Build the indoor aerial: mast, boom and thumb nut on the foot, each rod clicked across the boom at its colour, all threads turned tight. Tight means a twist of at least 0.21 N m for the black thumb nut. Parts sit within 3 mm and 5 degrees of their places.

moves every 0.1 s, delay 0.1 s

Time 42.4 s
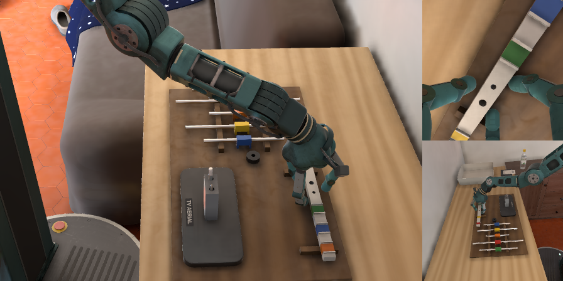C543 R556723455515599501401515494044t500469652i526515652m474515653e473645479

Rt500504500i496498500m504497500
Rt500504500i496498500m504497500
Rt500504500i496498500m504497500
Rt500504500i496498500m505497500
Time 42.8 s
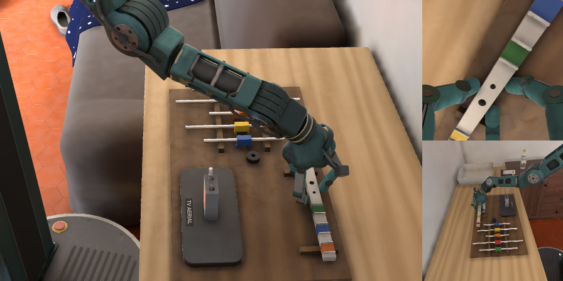C543 R556723455515599501401515494034t500474652i522513652m478513653e473645479

Rt500499500i496498500m505497500
Rt500499500i496497500m505497500
Ri495497500m506497500
Ri495497500m506497499
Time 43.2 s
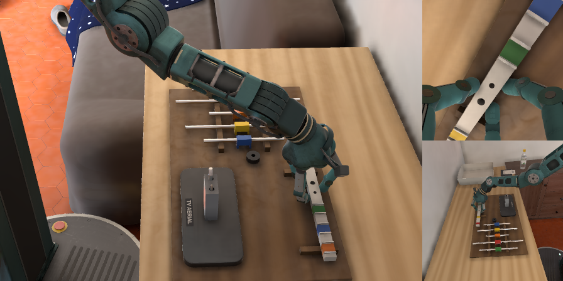C543 R556723455515599501401515494029t500473653i518511653m482510653e473645479

Ri495497500m506496499
Ri494497500m507496499
Ri494497499
Ri494496499m506496499
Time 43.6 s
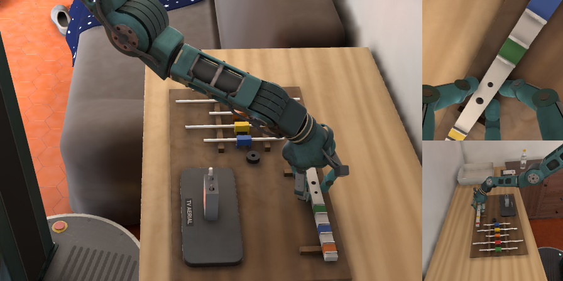C543 R556723455515599501401515494024t500472653i514508654m487508654e473645479

Ri493496499m507496499
Rm507496499
Ri493496499m507496498
Ri496498498m505497498
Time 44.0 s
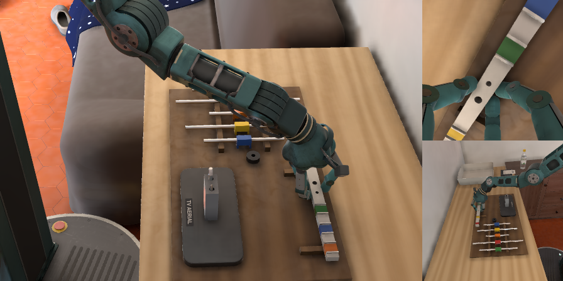C543 R556723455515599501401515494019t500470654i510506654m490506654e473645479

Rt500508497i493496495m508495495
Rt500510496i490495493m510494493
hold
R500498500t500510497i492496496m509495495
R500495500
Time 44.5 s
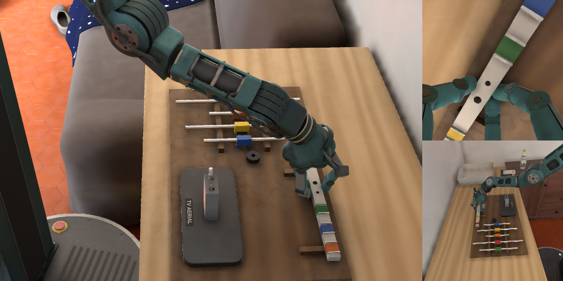C543 R556723455515599501401515494015t500470653i507504652m493504653e473645479

R500493500
R500493500
R500495500
R500497500
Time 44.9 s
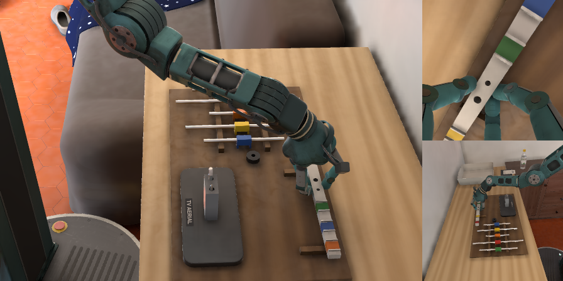C543 R556720456515599501401515494015t500470653i507504652m493504653e472646479

hold
hold
R495488498501499499500
R489475496
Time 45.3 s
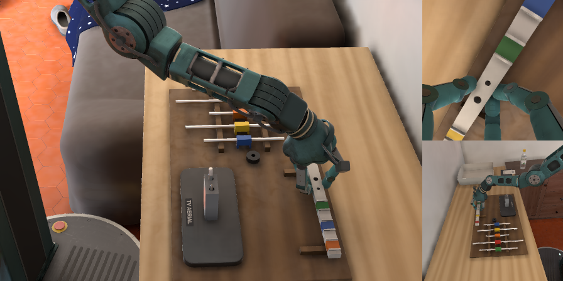C543 R556720456515599501401515494015t500470653i507504652m493504653e472647479

R477466492
R466464490
R458466488
R455470488
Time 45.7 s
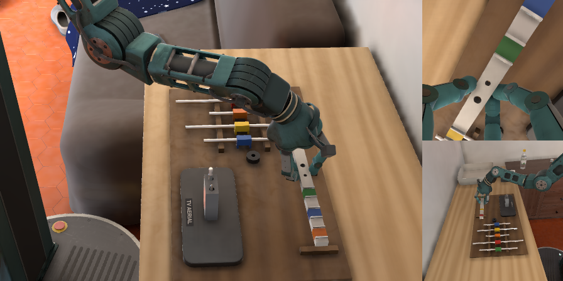C543 R546706452517599502402517493015t500470653i507504652m493504653e462654480

R453474487
R452476487
R451478488500500500500
R450481488
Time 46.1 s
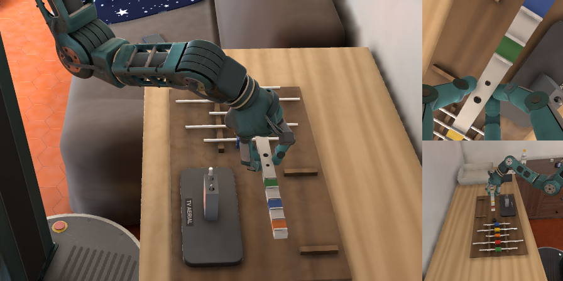C543 R526695446517599501402517493015t500470653i507504652m493504653e449660481

R450487488499501501500
R454494489
R467505493
R482512496
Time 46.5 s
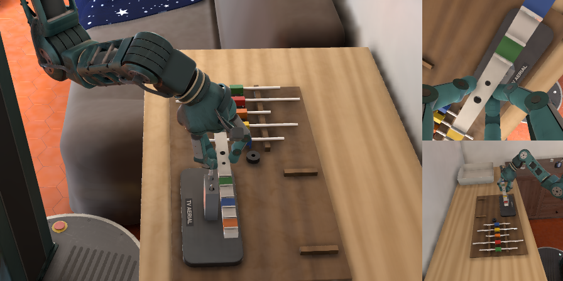C543 R507691442517599500402517494015t500470653i507504652m493504653e439664483

R493511498
hold
R500501500
hold
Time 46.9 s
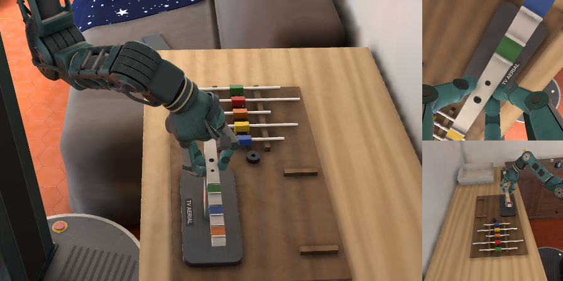C543 R504694441516599500401516494015t500470653i507504652m493504653e436665485

R500500501499500500500
R499502501
R499505502499501500500
R499507501499501500500
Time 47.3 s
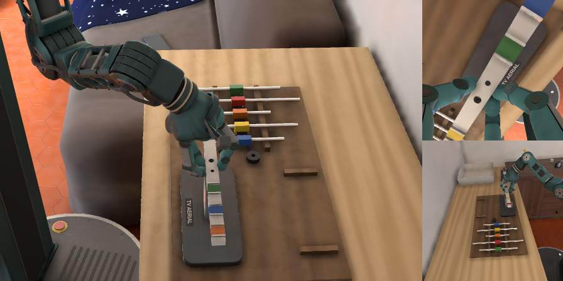C543 R504695441516599499401516494015t500470653i507504652m493504653e435665486

R500506501
R500505500
R500504500
hold
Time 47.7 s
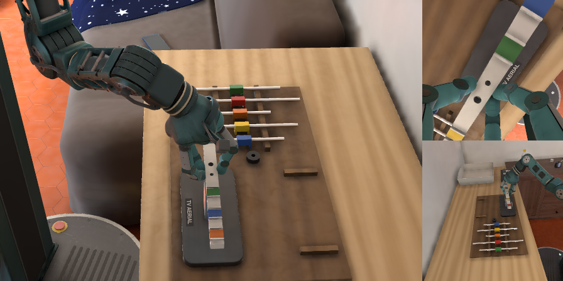C543 R503697442516599499401516495015t500470653i507504652m493504653e434665487

R500501500
hold
hold
R500503499
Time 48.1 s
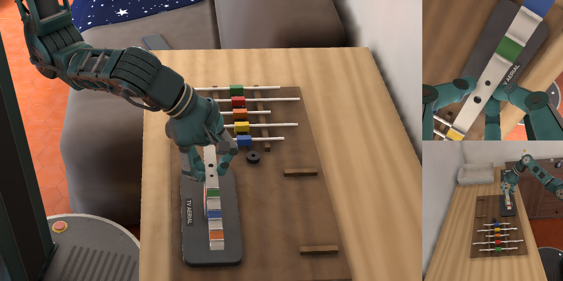C543 R504698442516599499401516495015t500470653i507504652m493504653e434665487

R500506499501499500500
R500508500
R500507500
R499507500
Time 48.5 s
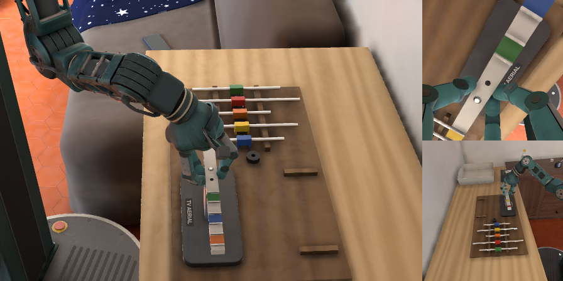C543 R504700441516599500401516494015t500470653i507504652m493504653e434665487

R499506500
R499505500
R498504501
R498503500
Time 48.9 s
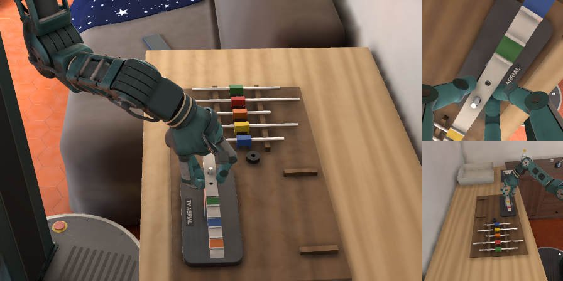C543 R503703441516599500401516494015t500470653i507504652m493504653e433665487

R499503500
Rt500507497i500500498m501499497
R499501500t500502498i513507500m488507499
Rt500498499i521512501m479512500
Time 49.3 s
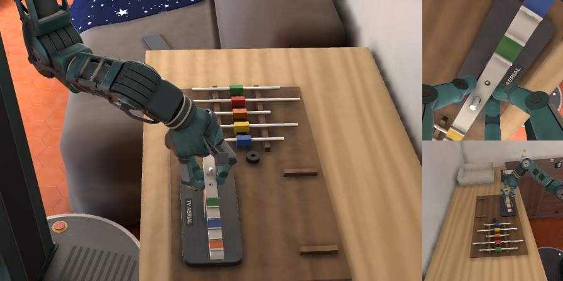C543 R503704441516599500402516494016t500469653i508504652m492504652e433665488

Rt500497499i522513501m478513501
Rt500498500i514508501m486508501
Rt500499500i506503500
hold
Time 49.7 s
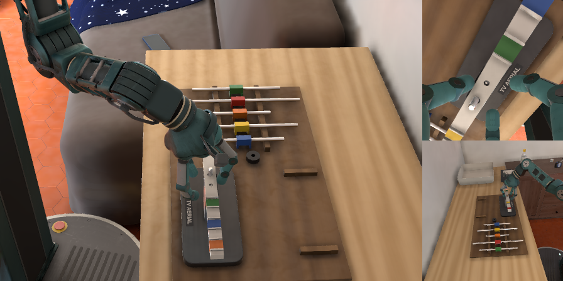C543 R503704441516599500401516494050t500466652i529517653m472516653e433665488

hold
Rt500501500
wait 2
R499488503499499501500
R501476508498497502500t500502500i498499500m502499500
R509470518498495504500t500504499i495497499m505497499
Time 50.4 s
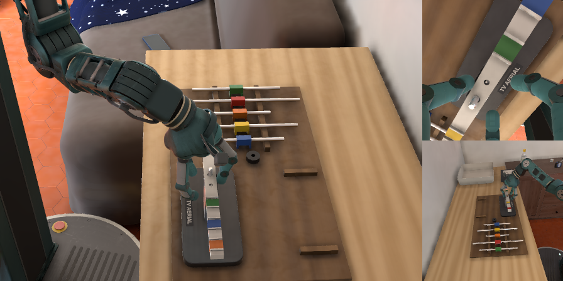C543 R503702442516599499401516494051t500466653i529517653m471517653e433665488

R518474527499493505500t500507498i491495497m509495497
R527486535500493505500t500501500i499500500m501500500
R531499538500493504500
R532513539500494503500t500497501
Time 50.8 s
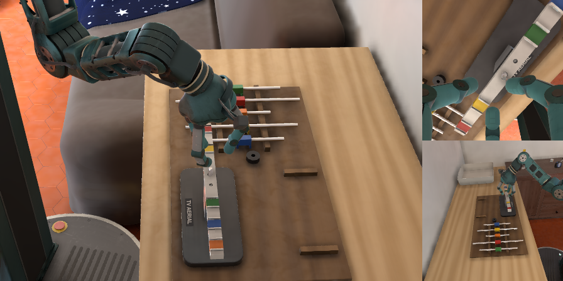C543 R509692452510599498402510485038t500472651i523513651m477513651e439664487

R530521537501494503500
R527528536501494503500
R525531533501495502500
R523534530501495502500
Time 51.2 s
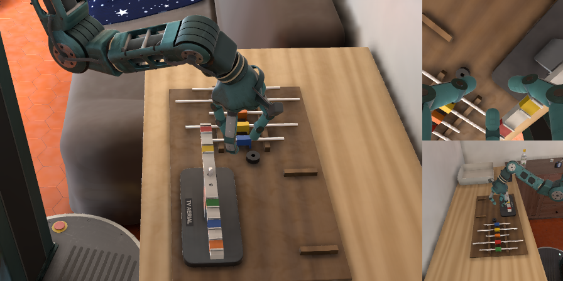C543 R521700468505600499403504476045t500469652i526515652m474515652e444663490

R520536527501495502500
R514532519500495502500
R508525511500497501500
R503513504
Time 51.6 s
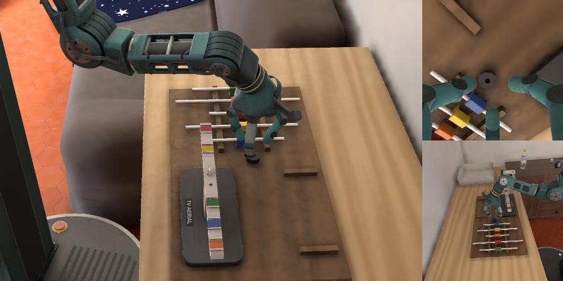C543 R529714479501600500405501469045t500469652i527515652m474515652e449662493

R500504501500499500500
hold
hold
R500508500501500500500
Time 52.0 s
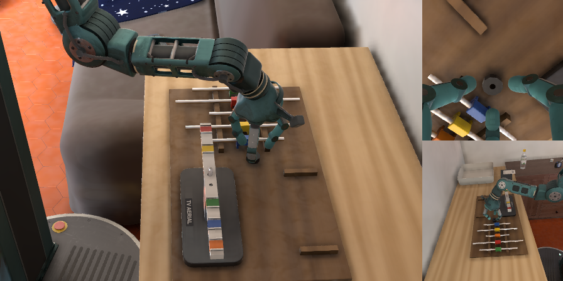C543 R530718480500600500405500468045t500469652i527515652m474515652e450662493

R500515500
R500517500
R500514500
R500509500
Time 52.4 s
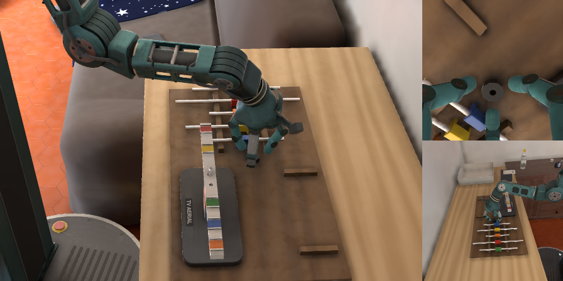C543 R530723480500600500405500468045t500469652i527515652m474515652e450662493

hold
hold
R500499500t500502500i498499500m502499500
Rt500505500i496498500m504498500
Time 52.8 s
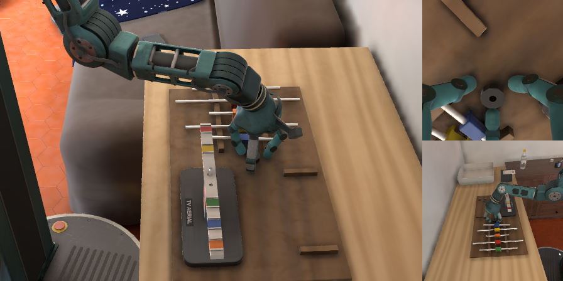C543 R530725480500600500405500468045t500469652i527515652m474515652e450662493

hold
Rt500505500i496498500m504498500
Rt500505500i496498500m504498500
Rt500505500i496498500m504498500
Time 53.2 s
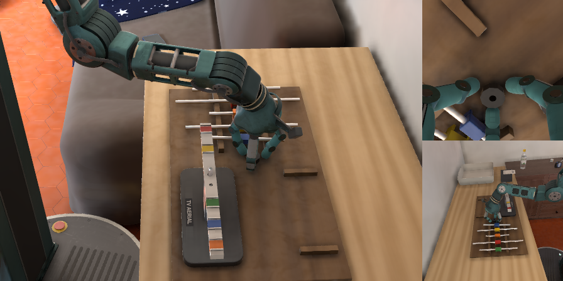C543 R530725480500600500405500468036t500474652i523513652m477513652e450662493

Rt500505500i496498500m504498500
Rt500505500i496498500m504498500
Rt500505500i496498500m504498500
Rt500502499i496498498m504498498
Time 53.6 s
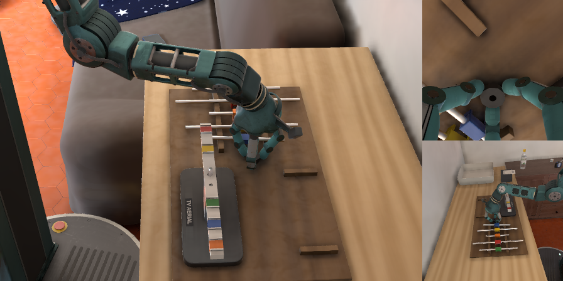C543 R530725480500600500405500468027t500479653i519511653m481511653e450662493

Rt500508496i489494494m511494494
Rt500513493i482490490m518490490
Rt500515493i482489490m519489490
R500498500
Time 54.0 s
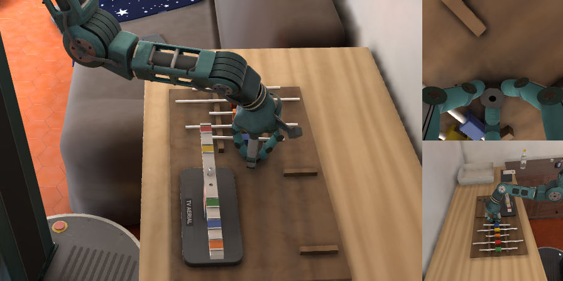C543 R530725480500600500405500468024t500481652i518510652m482510652e450662493

R500496500
R500494500
R500493500
R500495500
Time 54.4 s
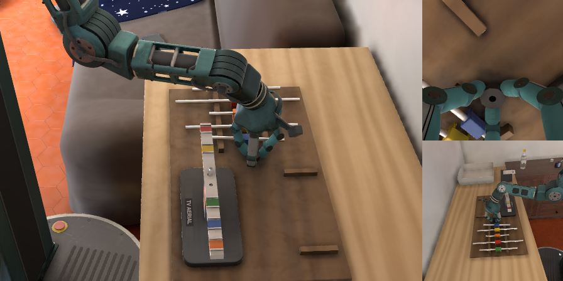C543 R530723480500600500405500468023t500481652i517510652m482510652e450662493

hold
hold
R497487496501497500500
R494474490501494500500
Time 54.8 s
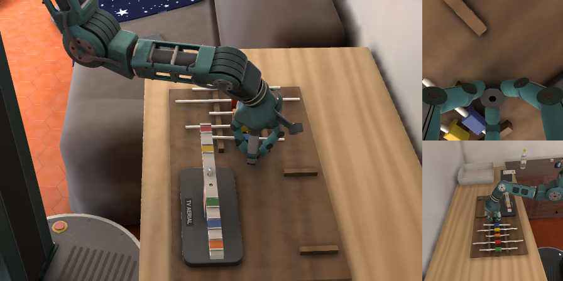C543 R530722480500600500405500468023t500481652i517510652m482510652e450662493

R488464480500491500500
R482461471500490500500
R478461465500489500500
R476464463500489501500
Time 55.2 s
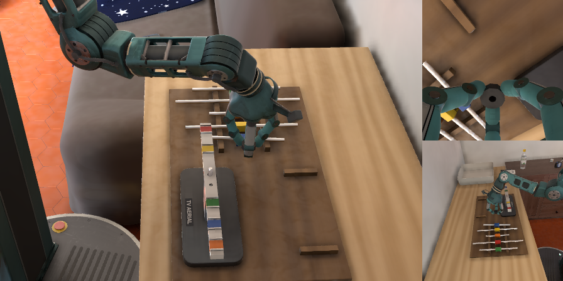C543 R525709472500600501410501457023t500481652i517510652m482510652e449662489

R475468461500490501500
R474471460500490501500
R473476460500489501500
R474483463499488500500
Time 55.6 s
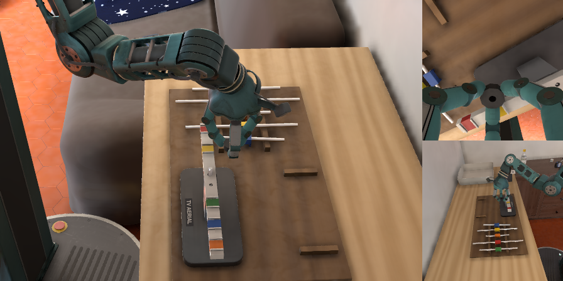C543 R515695457500600501417501444023t500481652i517510652m482510652e449660482

R481496473499489500500
R489507485500492501500
R496508494500496501500
hold
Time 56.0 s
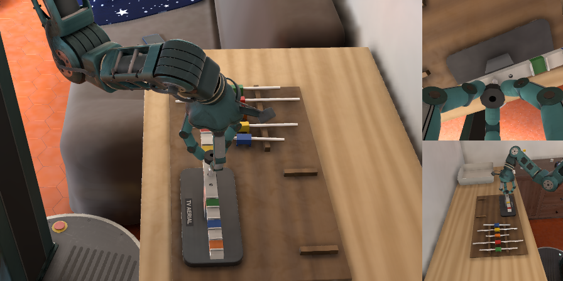C543 R507693445500600500426501432023t500481652i517510652m482510652e449658475

hold
hold
R499503501
R499505501
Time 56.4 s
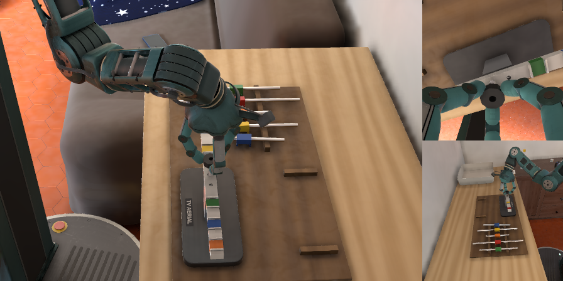C543 R507693445500600500427500432023t500481652i517510652m482510652e449658475

R500506501
R501506500
R500506500
R500505500
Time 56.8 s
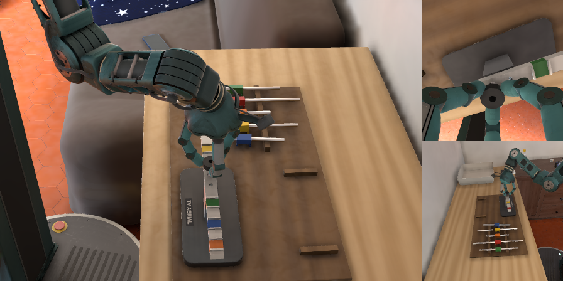C543 R507696445500600500427500432023t500481652i517510652m482510652e448659476

hold
hold
hold
R500502500
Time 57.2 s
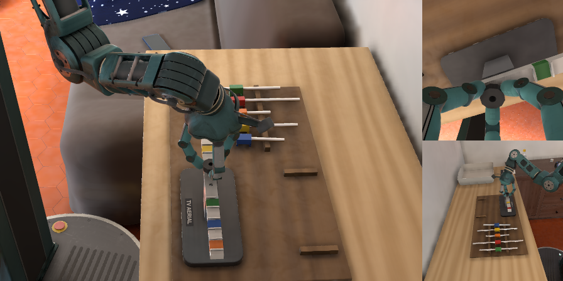C543 R507697445500600500427500432023t500481652i517510652m482510652e448659476

R499504500
R499504500
R500503500500502500500
R500502500500515500500
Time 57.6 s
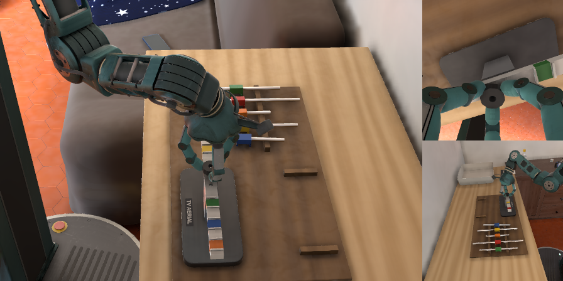C543 R507698445500600500427500432023t500481652i517510652m482510652e448659476

R499500500500530501500
R499500500500539501500
R499501500500541500500
R499500500499541500500
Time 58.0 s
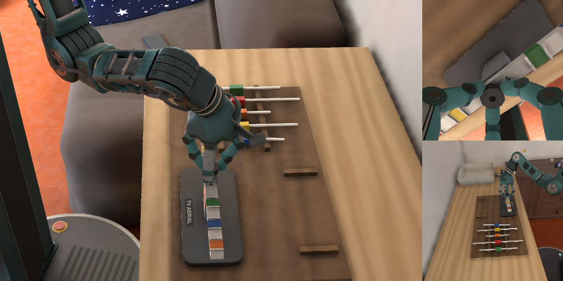C543 R507698445499600501405499468023t500481652i517510652m482510652e445661480

R499500500499540500500
R499501500499540500500
R499501500500538500500t500511495i487493494m514492493
R499500501500525500500t500504498i496497498m505497498
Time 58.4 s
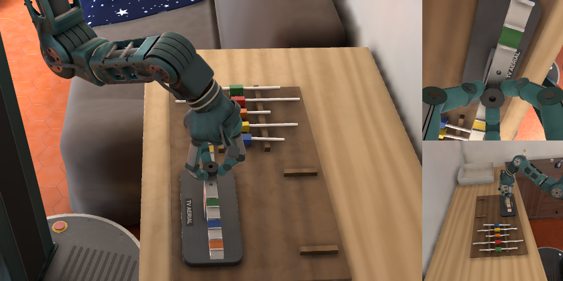C543 R507698445500600500403500524023t500481652i517510652m482510652e441664486

Rt500499500i501500500m499500500
Rt500499500
R500501500t500499500i501501500m498501500
Rt500498500i502501500m498501500
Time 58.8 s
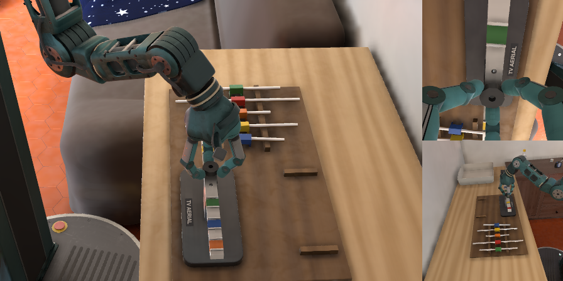C543 R507698445500600501408500538027t500479652i519511652m481511652e440664487

R500500500t500494500i505503500m495503500
Rt500487500i510506500m491505500
Rt500484500i514508500m487508500
Rt500483500i516509500m484509500
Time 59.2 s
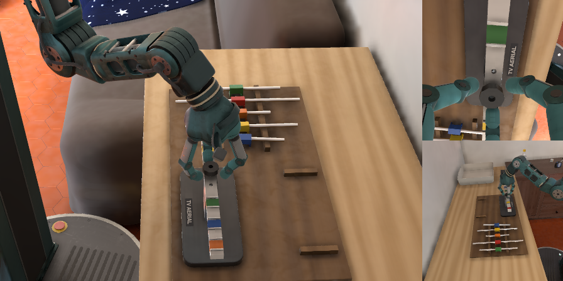C543 R507699445500600501408500538043t500469652i525515652m475514652e440664487

Rt500483500i517510500m483510500
Rt500483500i517510500m483510500
Rt500482500i517510500m484510500
Rt500483500i515509500m485509500
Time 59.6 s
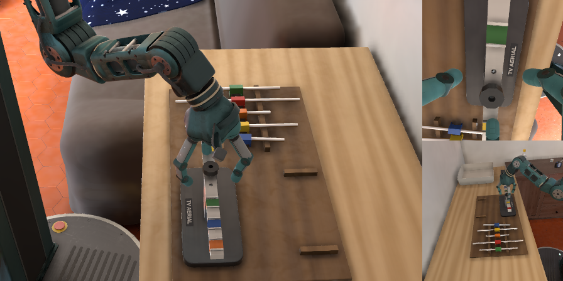C543 R507699445500600501408500538087t500448653i545526653m455526653e440664487

hold
hold
hold
hold
hold
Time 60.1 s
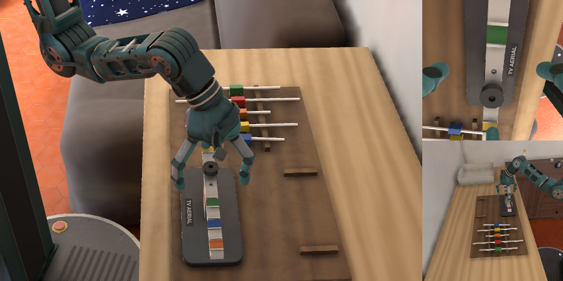C543 R507699445500600501408500538115t500434653i557533653m443533653e440664487

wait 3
R500500502500496500500
R501499504501492499500
R501498506502488498500
R502498506503486498500
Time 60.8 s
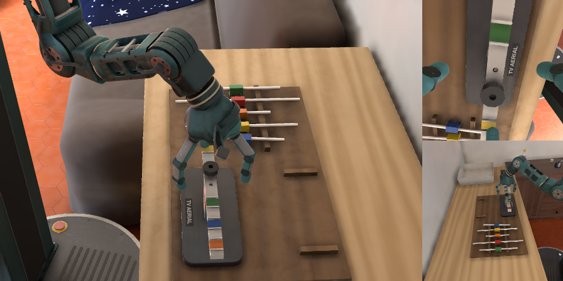C543 R507698445500600501406500533115t500434653i557533653m443533653e440664487

R502498507503485498500
R502498507503485498500
R501498507504485498500
R502498507504485498500
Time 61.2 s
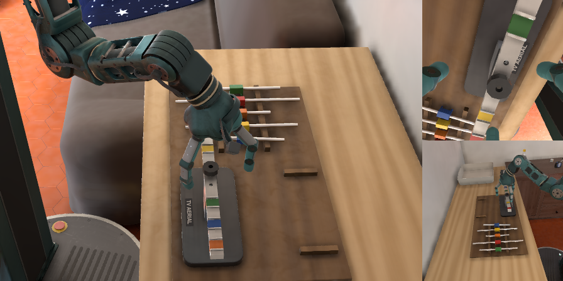C543 R508698448502600505401502513115t500434653i557533653m443533653e440664486

R502498506503486498500
R502498506503486498500
R502498506503485498500
R502498507503485498500
